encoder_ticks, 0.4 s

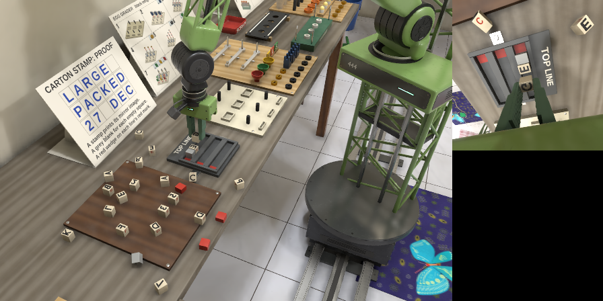R joints 11 46 116 1 18 -39, 763 -131 872, 0 1 -100, 46 -89 -1, 21. Torso joints 708. Base. Camera 1262 670 1611, -46 -61 -64, -80 60 0
2169,2570,3366,2060,2258,1602,21,708,0,0,2048

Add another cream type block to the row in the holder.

2170,2570,3371,2070,2246,1593,11,708,0,0,2048
